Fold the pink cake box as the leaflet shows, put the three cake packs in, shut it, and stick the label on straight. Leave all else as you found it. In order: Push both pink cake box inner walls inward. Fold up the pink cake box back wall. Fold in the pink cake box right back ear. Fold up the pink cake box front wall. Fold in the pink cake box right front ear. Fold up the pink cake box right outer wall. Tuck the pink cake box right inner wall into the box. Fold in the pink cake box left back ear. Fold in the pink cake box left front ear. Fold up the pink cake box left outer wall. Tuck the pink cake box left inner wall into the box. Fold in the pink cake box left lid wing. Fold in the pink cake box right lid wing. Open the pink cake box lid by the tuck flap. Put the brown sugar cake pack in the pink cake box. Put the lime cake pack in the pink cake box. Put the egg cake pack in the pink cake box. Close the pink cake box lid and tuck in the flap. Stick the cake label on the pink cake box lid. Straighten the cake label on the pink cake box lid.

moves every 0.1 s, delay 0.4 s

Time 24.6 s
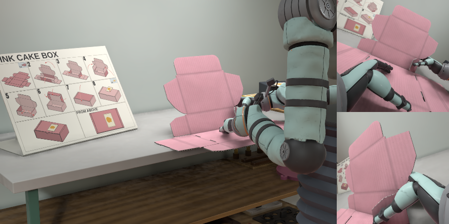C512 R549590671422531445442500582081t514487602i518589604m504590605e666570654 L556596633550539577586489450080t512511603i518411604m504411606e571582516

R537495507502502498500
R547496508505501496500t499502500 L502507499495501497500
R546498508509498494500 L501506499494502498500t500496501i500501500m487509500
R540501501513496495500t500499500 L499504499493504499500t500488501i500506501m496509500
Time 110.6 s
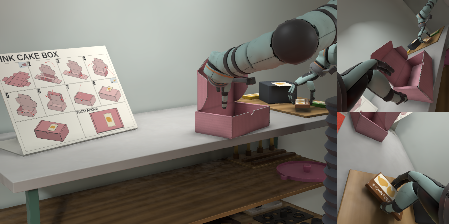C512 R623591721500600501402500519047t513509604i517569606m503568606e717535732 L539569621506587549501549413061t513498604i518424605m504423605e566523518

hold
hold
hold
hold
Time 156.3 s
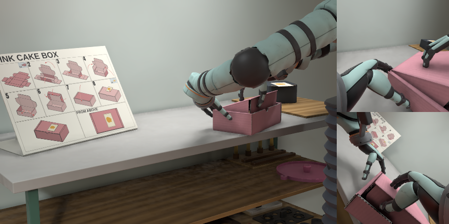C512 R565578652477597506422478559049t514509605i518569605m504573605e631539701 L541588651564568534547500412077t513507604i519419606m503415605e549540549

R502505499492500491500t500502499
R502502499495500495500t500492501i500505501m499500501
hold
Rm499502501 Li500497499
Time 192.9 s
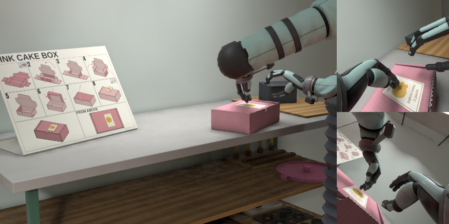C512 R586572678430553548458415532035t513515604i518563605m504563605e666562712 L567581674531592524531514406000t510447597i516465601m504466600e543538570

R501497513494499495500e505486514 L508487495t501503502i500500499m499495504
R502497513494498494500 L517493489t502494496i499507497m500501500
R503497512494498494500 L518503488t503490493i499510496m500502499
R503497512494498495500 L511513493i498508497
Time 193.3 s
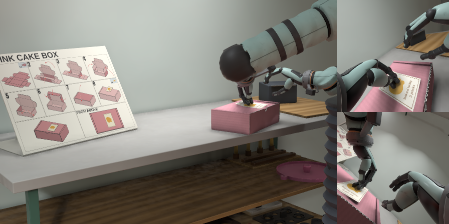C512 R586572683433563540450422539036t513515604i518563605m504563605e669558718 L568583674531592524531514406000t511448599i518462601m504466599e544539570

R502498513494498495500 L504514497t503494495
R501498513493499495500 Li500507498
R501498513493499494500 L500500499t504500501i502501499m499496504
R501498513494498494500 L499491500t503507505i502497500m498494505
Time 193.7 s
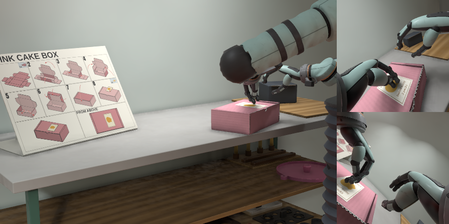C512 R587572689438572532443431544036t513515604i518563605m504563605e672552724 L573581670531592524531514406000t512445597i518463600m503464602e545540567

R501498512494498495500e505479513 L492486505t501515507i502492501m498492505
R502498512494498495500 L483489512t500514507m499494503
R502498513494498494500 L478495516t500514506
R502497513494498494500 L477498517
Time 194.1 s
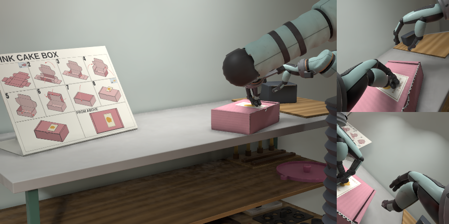C512 R588572694444580523436441550036t513515604i518563605m504563605e676545730 L574583670531592524531514406000t511445597i517464601m504467599e545542566

R502497513494499495500 L482504513t499511505i501496501e497494513
R501498513493499495500 L491512506t498511505i502497501
R501498512494498495500 L497512502t498511504
R502497512494498494500 L500508499
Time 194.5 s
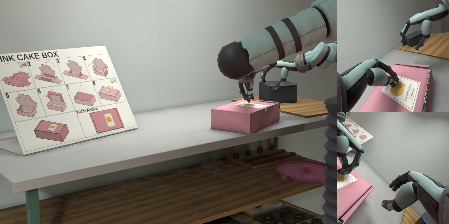C512 R588572700450586513430452553036t513515604i518563605m504563605e678536735 L567580674531592524531514406000t512449600i519460601m503463602e543537570

R501498513494498494500 L500501497
R500499512494498495500 L499492497
R500498509495499496500 L494482491500498501500t498511504i501496501m499494503
R501497504 L487476481501496502500t497520506i502490502m499486504
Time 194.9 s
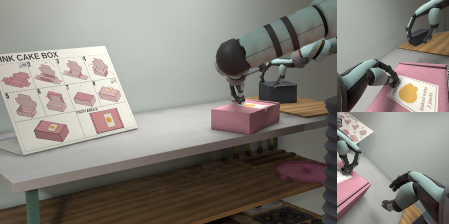C512 R589571705457590503425462555036t513515604i518563605m504563605e682528738 L562583679531592524531514406000t512451601i520459601m504464600e542536574

R502497500 L481476472502495502500t497526506i503482503m498478504
R502498499500500500500 L479479466501495503500t496530505i501479502m499479503
L478483463501496503500t497523503
L478489462501496503500t499515500i498492501m501491500
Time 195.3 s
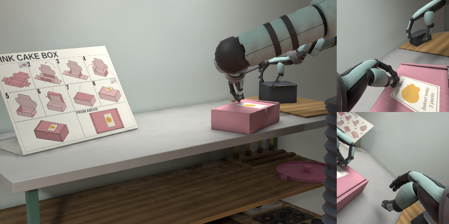C512 R589572711464593494422474556036t513515604i518563605m504563605e685522740 L560579677530592524532514406000t512451601i520458601m503463601e541534572

R500499500 L478493461501495503500t501508499i499498501
L479495460501495502500i498500501
L485497469500497502500t502502499
L494498485500499501500i498500500
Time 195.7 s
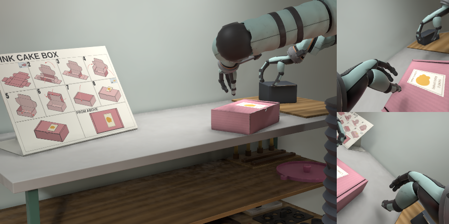C512 R590571711465593493421474556036t513515604i518563605m504563605e685521740 L552571665525593528538517409020t510475606i522441604m502443605e541524556

L499499497
Lt501500499
hold
hold
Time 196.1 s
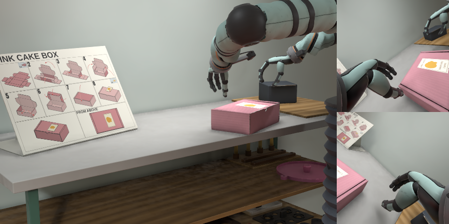C512 R589571711465593494421474556036t513515604i518563605m504563605e685521740 L541568647518593531543521412035t510485606i520437605m503437605e545515541

Lt501500500i499500501
R502498498
R502498499 L501499499
R502498500
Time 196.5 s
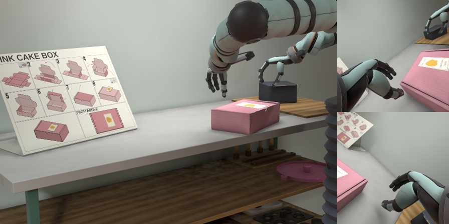C512 R589571711465593493421474556036t513515604i518563605m504563605e685521740 L540569647519593531543521412036t511485605i519436605m503437605e546514541

hold
hold
R506494502t500497500i500503500m500503500 L501494494t501502500i500498500m501497501
R510489504t500492500i500508500m500509500 L500489489t501508500i500492500m501492501
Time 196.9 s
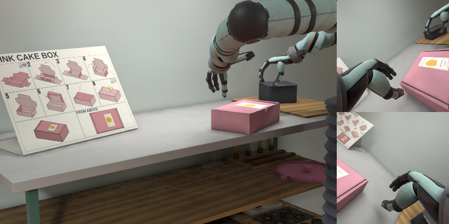C512 R590571710465593494421474556036t513515604i518563605m504563605e685521740 L540569646519593531543521412036t512485605i518436606m503437605e546514541

R512487505t500486500i500514500m500514500e511485503 L500487488t500514500i500487500m500486501
R512488505t500483500i500517500m500517500 L500488488t500517500i500483500m500483500
R507493503t500483500i500517499m500518500 L500492493t500518499i500483499m500482500
Rt500486499i500512499m500514500 Lt500514498i500487498m500486499
Ri500507499
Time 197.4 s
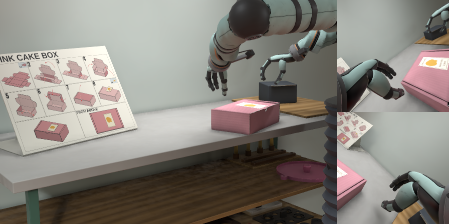C512 R592569712465593494422474556041t513513604i518566605m504566605e688519741 L540567644519593531543521412040t513487605i518434606m503434605e547511539

hold
Lm500499500
hold
hold
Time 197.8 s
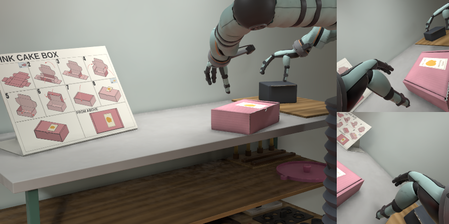C512 R595566713465593494422474556077t512495604i518584605m504585606e691515741 L540563641519593531543521412077t513505605i518416605m503416606e548506536

hold
hold
hold
hold
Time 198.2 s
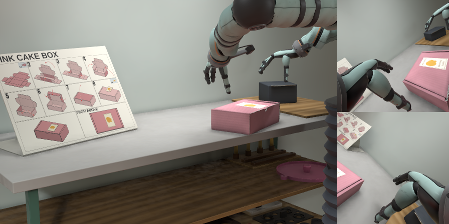C512 R595566713465593494421474556081t512490603i518589604m504590606e691515741 L539564641519593531543521412080t512510603i518411604m503410605e548506536

hold
hold
hold
hold
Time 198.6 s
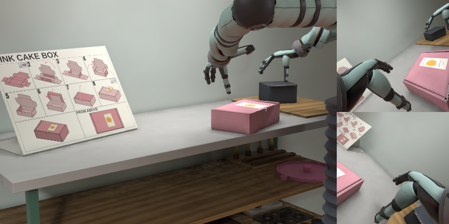C512 R594566713465593494421474556081t512490603i518589604m504590606e691515741 L539564641519593531543521412080t512511603i518411604m503410605e548506536

done
